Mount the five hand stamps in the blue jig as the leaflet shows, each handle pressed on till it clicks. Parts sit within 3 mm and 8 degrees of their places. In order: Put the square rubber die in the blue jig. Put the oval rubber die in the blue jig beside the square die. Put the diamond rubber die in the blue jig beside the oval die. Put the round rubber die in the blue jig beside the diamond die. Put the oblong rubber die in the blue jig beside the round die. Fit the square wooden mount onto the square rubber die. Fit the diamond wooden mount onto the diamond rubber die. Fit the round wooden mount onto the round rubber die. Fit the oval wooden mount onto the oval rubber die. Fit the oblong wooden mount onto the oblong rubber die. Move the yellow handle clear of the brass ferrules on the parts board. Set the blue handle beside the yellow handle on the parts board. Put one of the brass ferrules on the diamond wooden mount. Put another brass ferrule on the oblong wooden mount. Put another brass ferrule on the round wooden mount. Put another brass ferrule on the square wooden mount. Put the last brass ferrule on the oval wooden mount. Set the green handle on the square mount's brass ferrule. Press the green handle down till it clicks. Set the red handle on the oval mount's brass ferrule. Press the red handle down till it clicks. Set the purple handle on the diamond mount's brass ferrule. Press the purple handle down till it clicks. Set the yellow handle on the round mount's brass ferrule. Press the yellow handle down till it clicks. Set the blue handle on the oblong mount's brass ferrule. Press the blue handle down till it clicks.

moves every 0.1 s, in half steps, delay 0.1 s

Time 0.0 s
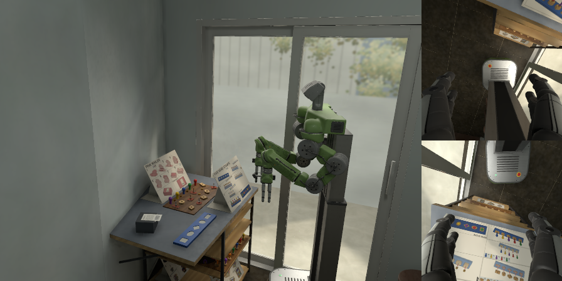C516 R590719791500600500485500401126t518426647i518574647m482574647r482426647e662683785 L591719718500600500515500599126t518574647i518426647m482426647r482574647e653682681

hold
R502494500 L502494500
R502480500e500480500 L502480500e500480500
R500464500e500464500 L500464500e500464500
R500454500e498454500 L500454500e500454500
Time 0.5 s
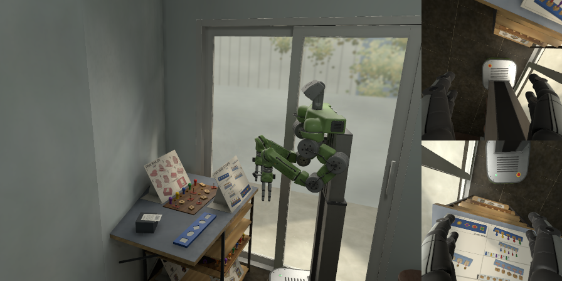C516 R590716791500600500485500401126t518426647i518574647m482574647r482426647e662681785 L591716718500600500515500599126t518574647i518426647m482426647r482574647e653681681

R502454500e500456500 L502454500e500456500
R502462500e500464500 L502462500e500464500
R502480500e500480500 L500480500e502478498
L500494500e502490500
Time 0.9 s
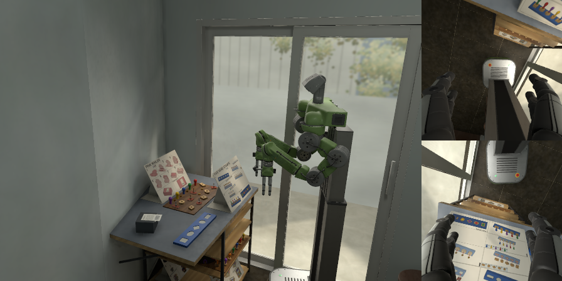C516 R590707791500600500485500401126t518426647i518574647m482574647r482426647e662672785 L591707718500600500515500599126t518574647i518426647m482426647r482574647e653672681

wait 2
R500498500
hold
L497498496498498502500
L485500485493496505500
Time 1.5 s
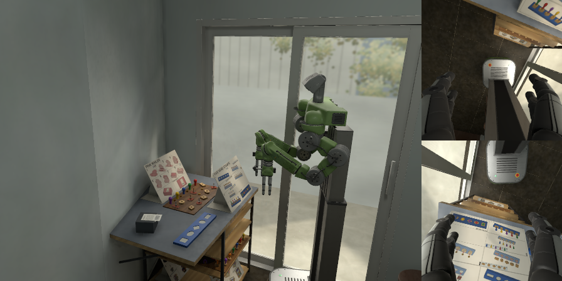C516 R590707791500600500485500401126t518426647i518574647m482574647r482426647e662671785 L591707718500600500515500599126t518574647i518426647m482426647r482574647e653670681

L465498464486490511500
L442494442477482517500
L425488416466474523500
L417476391454468527500
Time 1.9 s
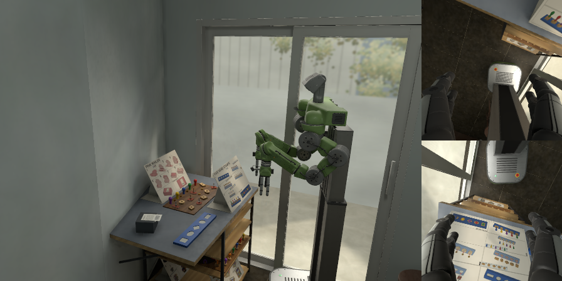C516 R590707791500600500485500401126t518426647i518574647m482574647r482426647e662671785 L583707711493599490507511599126t518574647i518426647m482426647r482574647e651670683

L417456369447464530500
L423434352439460532500
L440412342432456529500
L462390342427452526500
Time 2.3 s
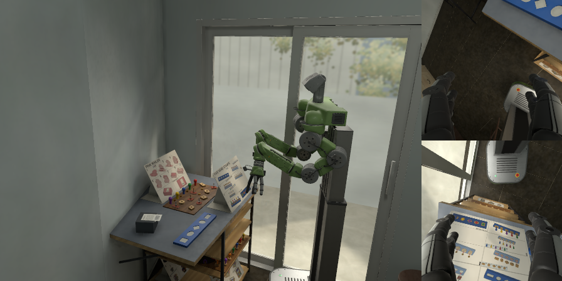C516 R590707791500600500485500401126t518426647i518574647m482574647r482426647e662671785 L565698683482586452477543587126t518574647i518426647m482426647r482574647e644669687

L485374352425450522500
L506362369426452516500
L523358392429452511500
L534364418434454508500
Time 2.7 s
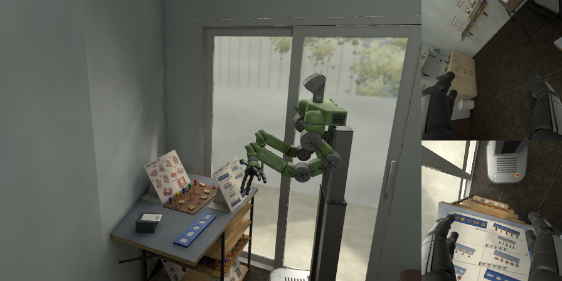C516 R590707791500600500485500401126t518426647i518574647m482574647r482426647e662671785 L561672651497549413444572542126t518574647i518426647m482426647r482574647e634669690

L538374444442460505500
L538394464451466501500
L533416480461472499500
L524442489473480499500
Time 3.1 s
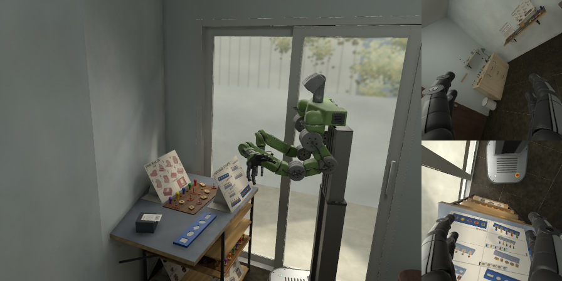C516 R590707791500600500485500401126t518426647i518574647m482574647r482426647e662671785 L569645637524511403436577493126t518574647i518426647m482426647r482574647e625667690

L515466495486488499500
hold
hold
L502500502498500500500
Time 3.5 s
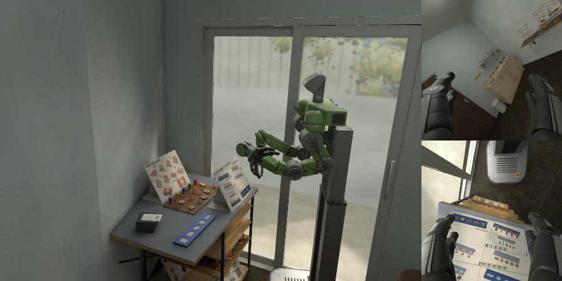C516 R590707791500600500485500401126t518426647i518574647m482574647r482426647e662671785 L572636635533499406438575477126t518574647i518426647m482426647r482574647e623666689

hold
L504496499
L507484497496496501500
L519460490488490502500
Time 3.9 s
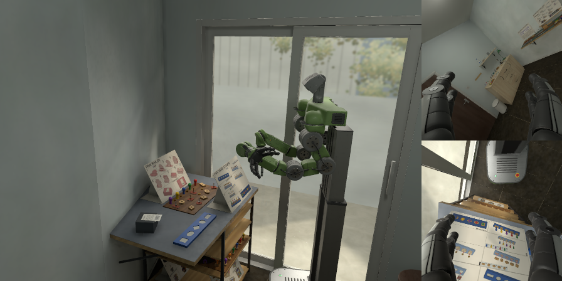C516 R590707791500600500485500401126t518426647i518574647m482574647r482426647e662671785 L572636636533498406438575477126t518574647i518426647m482426647r482574647e623666689

L534426484478480502500
L554392482468468502500e473494487
L573362488459456499500e466490482
Re500498500 L594340505453444497500e461486475
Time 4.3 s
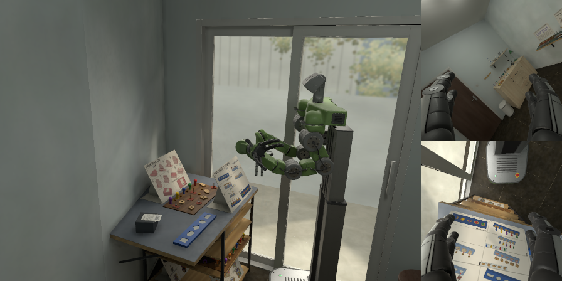C516 R590707791500600500485500401126t518426647i518574647m482574647r482426647e661671785 L579621633547485413442569457126t518574647i518426647m482426647r482574647e619665688

L611322530448428491500
L618316563445412488500
L612320599446398484500
L589334630452384483500
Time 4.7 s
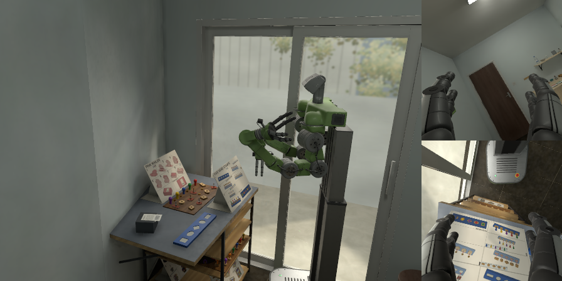C516 R590707791500600500485500401126t518426647i518574647m482574647r482426647e662671785 L601584640579457456479548415126t518574647i518426647m482426647r482574647e610659681

L555350651460370483500
L511368655471358485500
L467384638482350491500
L432396604490348502500
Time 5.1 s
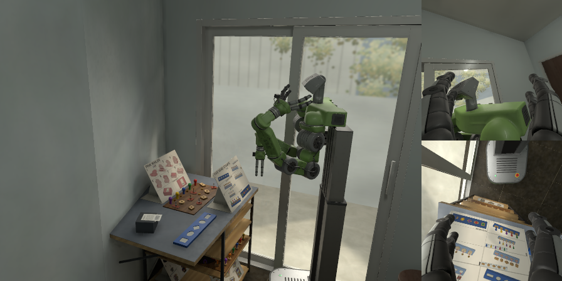C516 R590707791500600500485500401126t518426647i518574647m482574647r482426647e662671785 L613552672572448546563521425126t518574647i518426647m482426647r482574647e606648666

L412400561496350513500
L412400517500354522500
L427396479502360532500
L453394458502370542500
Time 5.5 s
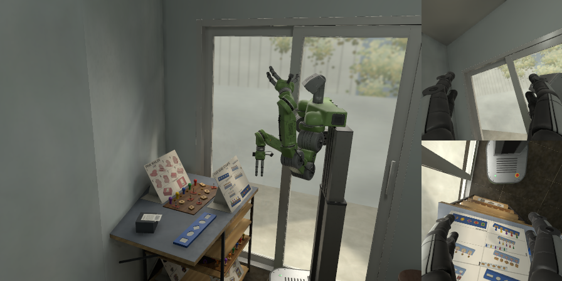C516 R590707790500600500485500401126t518426647i518574647m482574647r482426647e662671785 L593531688497453588594528518126t518574647i518426647m482426647r482574647e611633650

L482396448499382547500
L507402452497398547500
Re500498500 L526412463494414544500e534456441
L534426477493430540500e529462446
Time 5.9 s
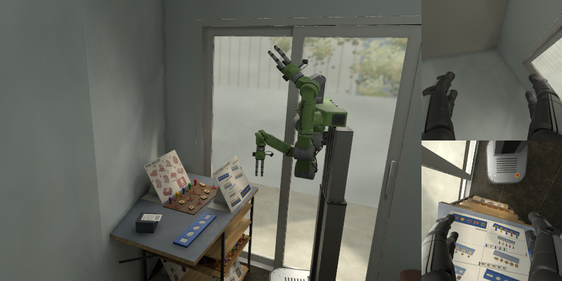C516 R590707790500600500485500401126t518426647i518574647m482574647r482426647e662671785 L586509677446444563537552577126t518574647i518426647m482426647r482574647e622621642

L534442487492446534500e528470474
L527460493494462523500
L518476501497478515500
hold
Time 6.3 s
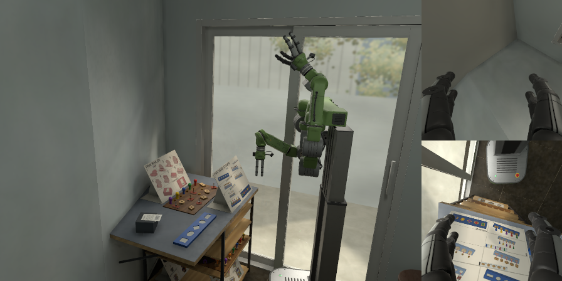C516 R590707790500600500485500401126t518426647i518574647m482574647r482426647e662671785 L592496672438434543491560580126t518574647i518426647m482426647r482574647e628613634

L503496504
hold
hold
hold
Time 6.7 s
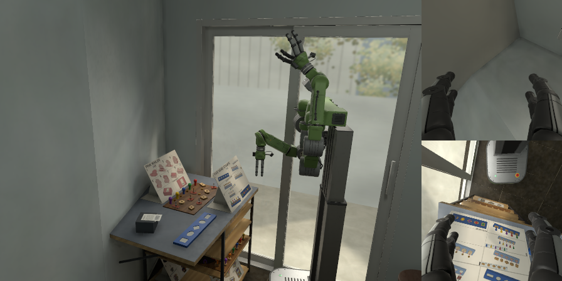C516 R590707790500600500485500401126t518426647i518574647m482574647r482426647e662671785 L593495672439432541486560579126t518574647i518426647m482426647r482574647e628613635

hold
L505498505
hold
L505498505
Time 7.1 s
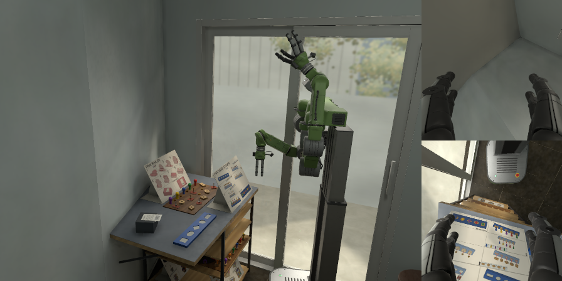C516 R590707790500600500485500401126t518426647i518574647m482574647r482426647e662671785 L593495672439432541486560579126t518574647i518426647m482426647r482574647e628613635

hold
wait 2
R501500504
R500502510502498502500
R496502521509494502500
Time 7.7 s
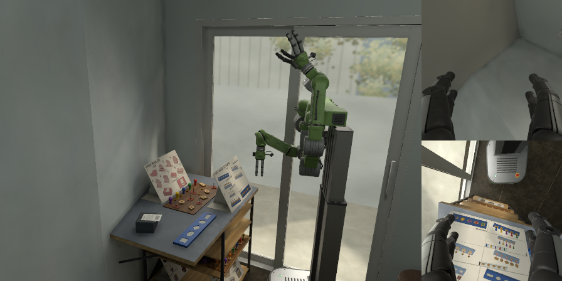C516 R590707791500600500485500401126t518426647i518574647m482574647r482426647e662671785 L593495672439432541486560579126t518574647i518426647m482426647r482574647e629613635

R489502537516490501500
R484504554525488501500
R479502571531484502500
R473496586539480501500
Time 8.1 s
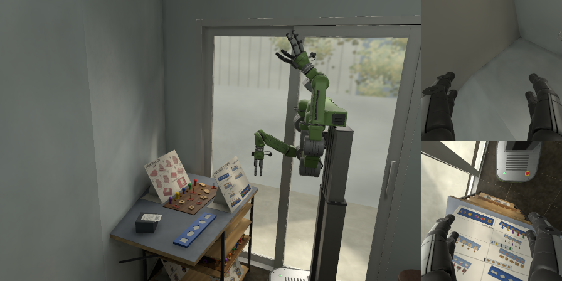C516 R587708798499599511492511401126t518426647i518574647m482574647r482426647e660671785 L593495672439432541486560579126t518574647i518426647m482426647r482574647e629613635

R470486599546476497500
R468476612554472494500
R464462621559468489500
R460444625566466484500
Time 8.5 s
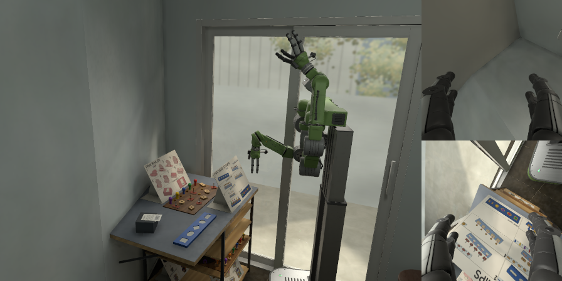C516 R581705819496591541509541409126t518426647i518574647m482574647r482426647e655673786 L593495673439432541486560579126t518574647i518426647m482426647r482574647e629613634

R457424628573466476500
R454402625578466469500
R450380615582466460500
R445362600587468451500
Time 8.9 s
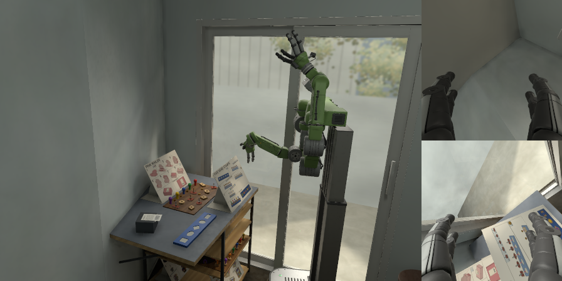C516 R571689847495561579539574445126t518426647i518574647m482574647r482426647e647674787 L593495673439432541486560579126t518574647i518426647m482426647r482574647e629613634

R438344581589472443500
R430332560591478434500
R419326535594486426500
R408326509595492419500
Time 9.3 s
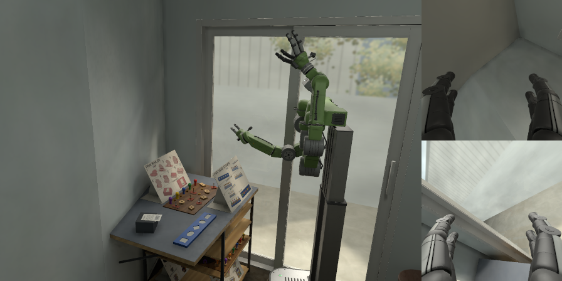C516 R558656865491507599576565502126t518426647i518574647m482574647r482426647e636673789 L593495673439432541486560579126t518574647i518426647m482426647r482574647e629613634

R396334487596498413500
R384348467595506409500
R373368452597512407500
R365394444594518405500
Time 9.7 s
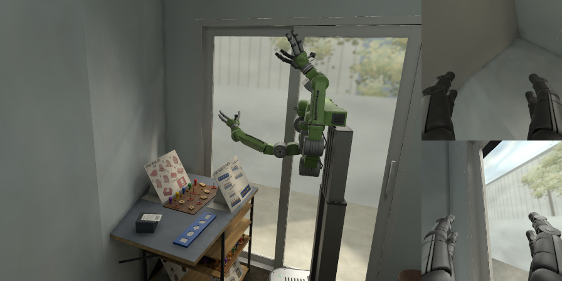C516 R535619863477452585597496525126t518426647i518574647m482574647r482426647e622668793 L593495673439432541486560579126t518574647i518426647m482426647r482574647e629613634

R357422443594524405500
R356450448593528407500
R360476459591530408500
R367500472589532408500
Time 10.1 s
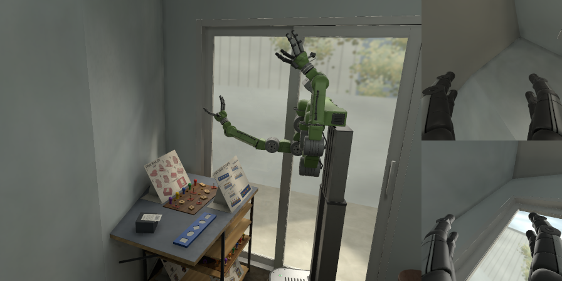C516 R504601850447432551571432482126t518426647i518574647m482574647r482426647e610661799 L593495673439432540486560579126t518574647i518426647m482426647r482574647e629613634

R378520488587532411500
R396534507582532414500
R413544524576532417500
R432548539572530419500
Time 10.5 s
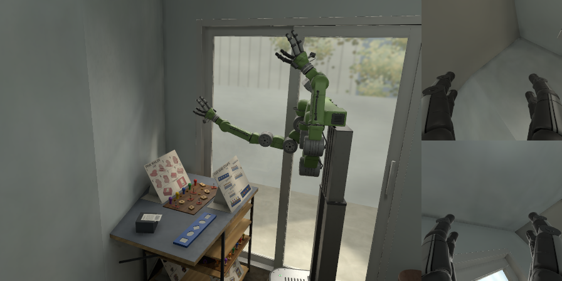C516 R476605847418451529512435425126t518426647i518574647m482574647r482426647e600652805 L593495673439432541486560579126t518574647i518426647m482426647r482574647e629613634

R449550544567526424500
R466550555561526425500e449554532
R483544562552522429500
R485554552555514414500
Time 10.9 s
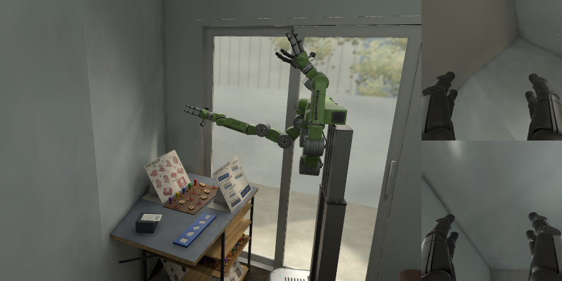C516 R465614858410477536469477408126t518426647i518574647m482574647r482426647e594639809 L593495673439432540486560579126t518574647i518426647m482426647r482574647e629613634

R489540539558506410500
R503538540548506428500 L504500501
R517518548532510453500
R520510541522510465500
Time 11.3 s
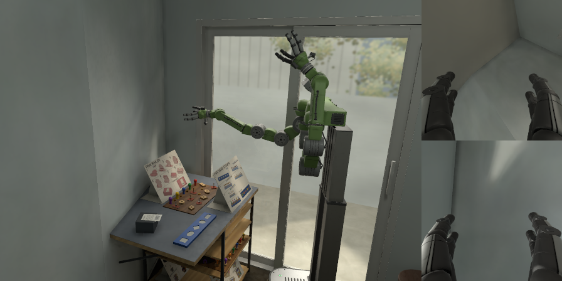C516 R464624869411510544460528413126t518426647i518574647m482574647r482426647e588641814 L593495673439432541486560579126t518574647i518426647m482426647r482574647e629613634

R518504531516510475500
R514504520511508482500
R508502511
hold
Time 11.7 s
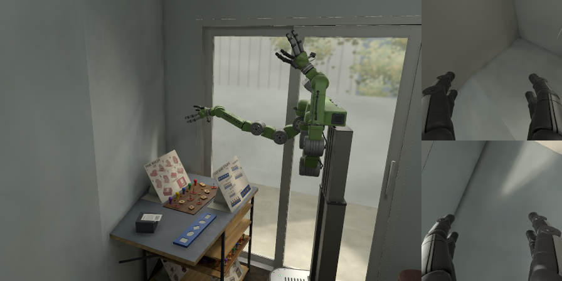C516 R467626876417521552462547420126t518426647i518574647m482574647r482426647e587636815 L593495673439432541486560579126t518574647i518426647m482426647r482574647e629613634

hold
R504498499500500500500
hold
hold
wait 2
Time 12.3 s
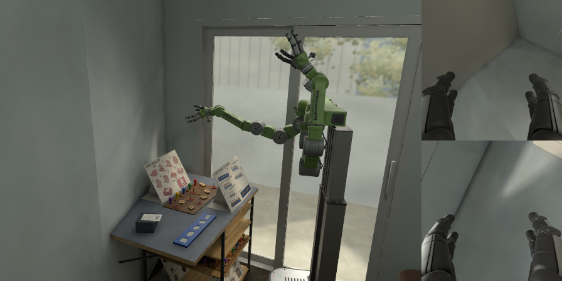C516 R467627877417522552462548421126t518426647i518574647m482574647r482426647e587635815 L593495673439432541486560579126t518574647i518426647m482426647r482574647e629613634

hold
hold
R504498501
R506496501
hold
R504498501
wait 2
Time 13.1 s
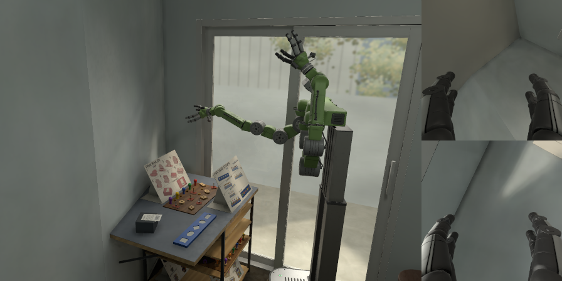C516 R468626877417522552462548421126t518426647i518574647m482574647r482426647e587636815 L593495673439432541486560579126t518574647i518426647m482426647r482574647e629613634

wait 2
R523518494495512493500t500501500i500499500m500499500r500501500
R546540487487524486500t500507500i500493500m500493500r500507500
R567562479480536481500t500512500i500488500m500488500r500512500
R581576477474544478500t500511500i500489500m500489500r500511500
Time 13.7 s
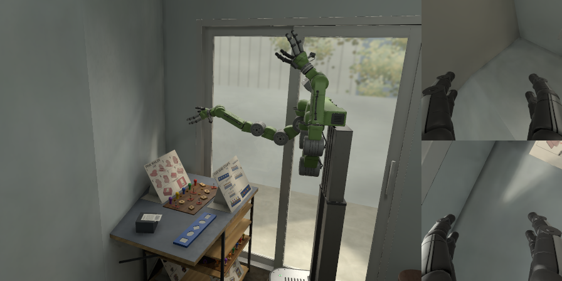C516 R472631876423528557459546422126t518428647i518571647m482571647r482429647e588638813 L593495673439432541486560579126t518574647i518426647m482426647r482574647e629613634

R585586474471550477500t500509500i500489500m500489500r500511500
R585588474469550477500t500506500i500489500m500489500r500511500
R585590476465550478500t500505500i500489500m500489500r500511500
R583590478463550478500t500505500i500489500m500489500r500511500
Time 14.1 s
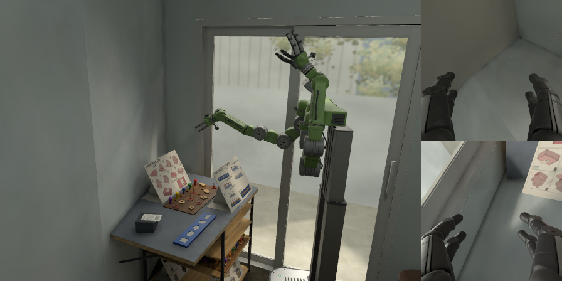C516 R490649871450550571440539430098t518442647i518556647m482556647r482444647e591642806 L593495673439432540486560579126t518574647i518426647m482426647r482574647e629613634

R578580481464552480500t500507500i500489500m500489500r500511500
R570568481465554484500t500508500i500489500m500489500r500511500e476472504
R562556482465556488500t500508500i500489500m500489500r500511500e468472512
R554548484466556490500t500509500i500488500m500488500r500512500
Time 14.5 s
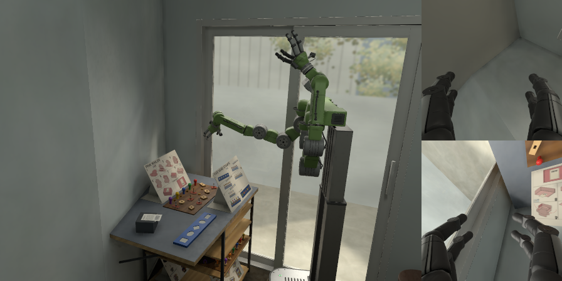C516 R506667866483572567422532446077t518450647i518543647m482543647r482457647e589639804 L593495673439432541486560579126t518574647i518426647m482426647r482574647e629613634

R546538487466556492500t500509500i500488500m500488500r500512500
R543530490467558496500t500508500i500488500m500488500r500512500
R539522491469558500500t500511500i500487500m500487500r500513500
R535518491470556504500t500512500i500494500m500494500r500506500
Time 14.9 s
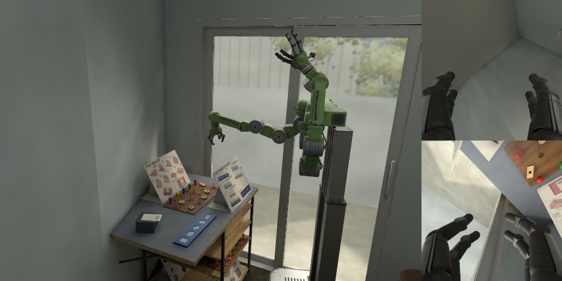C516 R516676863511587549407526476052t518461647i518529647m482529647r482471647e583628809 L593495673439432540486560579126t518574647i518426647m482426647r482574647e629613634

R529512494472556505500t500513500i500494500m500494500r500506500
R528508497473558509500t500513499
R526502499476558511500t500508498i500485496m500485496r500515496
R524502500478558512500t500502500i500498500m500498500r500502500
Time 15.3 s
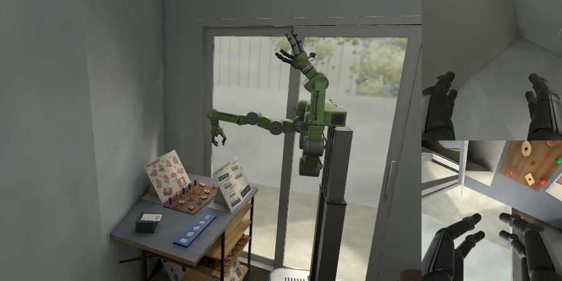C516 R522680860523594523403521512028t518476647i518521647m482521647r482479647e580617817 L593495673439432541486560579126t518574647i518426647m482426647r482574647e629613634

R522498498480558514500t500503499i500495498m500495498r500505498
R522496498481560516500t500501501i500505501m500505501r500495501
R521494502483560517500i500504501m500504501r500496501
R521490502485558517500
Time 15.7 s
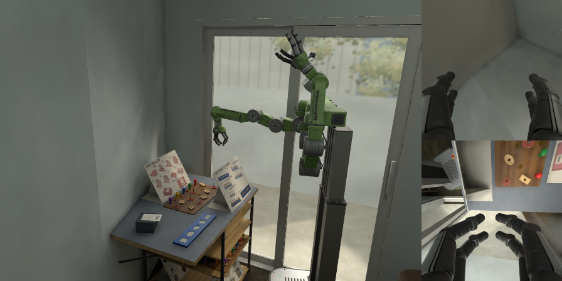C516 R526680859519598499415516549018t518481646i518515645m482515645r482485645e583616824 L593495673439432541486560579126t518574647i518426647m482426647r482574647e629613634

R521490502487558519500
R518488501489560518500
R520486500492560520500
R520486500495558519500
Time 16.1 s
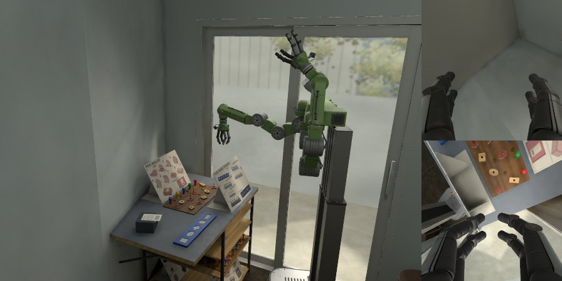C516 R529678860501599486442512580022t518481647i518519647m482519647r482481647e593624827 L593495673439432541486560579126t518574647i518426647m482426647r482574647e629613634

R522488500497558519500
R522486500498560521500
R522486500500560522500
R522488500502558520500
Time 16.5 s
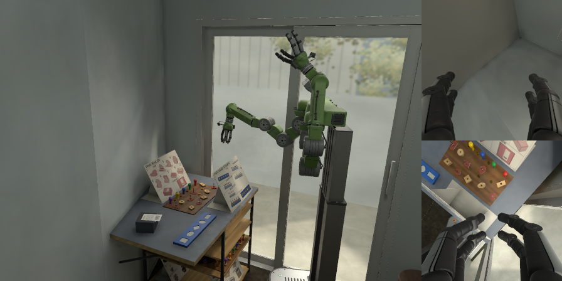C516 R532675860480597488480508598022t518481647i518519647m482519647r482481647e606632823 L593495673439432541486560579126t518574647i518426647m482426647r482574647e629613634

R524488498506558519500
R526488497508558519500
R529492494510556519500
R533500492512554518500
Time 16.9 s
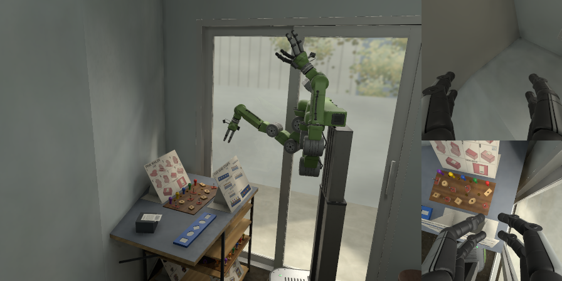C516 R536672860463593505523504597022t518481647i518519647m482519647r482481647e618640814 L593495673439432541486560579126t518574647i518426647m482426647r482574647e629613634

R539512491513544514500
R539520491510532508500
R526516495505518503500
Re485556507
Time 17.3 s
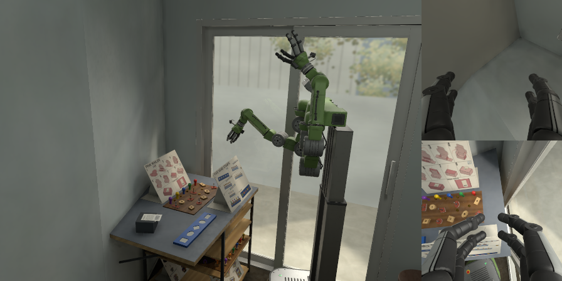C516 R544673859458587526553501585022t518481647i518519647m482519647r482481647e627655805 L593495673439432541486560579126t518574647i518426647m482426647r482574647e629613634

Re478546514
R502502502
hold
Re480546512
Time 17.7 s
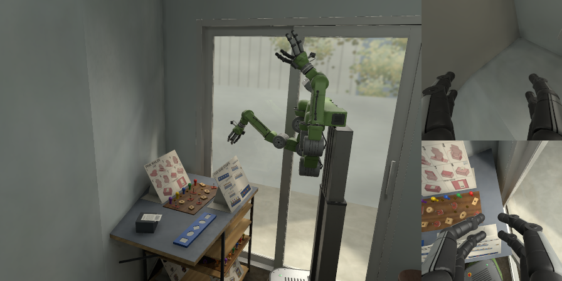C516 R545675859459587527555500583022t518481647i518519647m482519647r482481647e627656805 L593495673439432541486560579126t518574647i518426647m482426647r482574647e628613635

hold
hold
hold
B502503500
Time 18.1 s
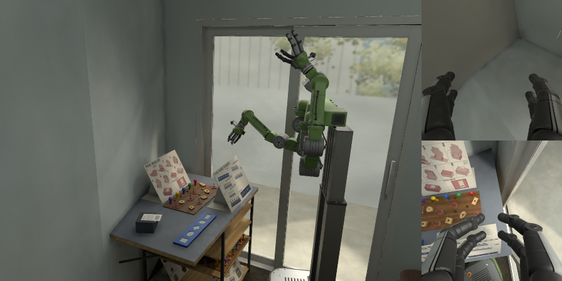C516 R545674859459587527555500583022t518481647i518519647m482519647r482481647e627656805 L593495673439432541486560579126t518574647i518426647m482426647r482574647e629613634

B505509499
B509516498
B513523498
B517530498
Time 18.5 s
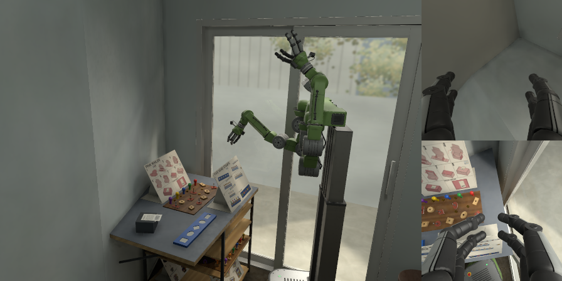C516 R543675857459587527555501583022t518481647i518519647m482519647r482481647e625656802 L592494672439432541486560579126t518574647i518426647m482426647r482574647e626613632

B520535497
L496502491500500500500 B522541496
B525545496
B528550496
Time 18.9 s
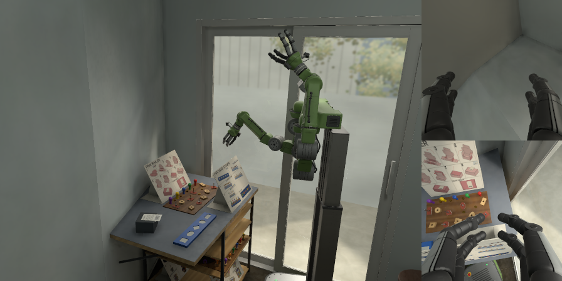C516 R534675844459587528556500583022t518481647i518519647m482519647r482481647e616656789 L580495657439432541487560579126t518574647i518426647m482426647r482574647e615613619

B531554496
B532557495
B534560495
B535562495
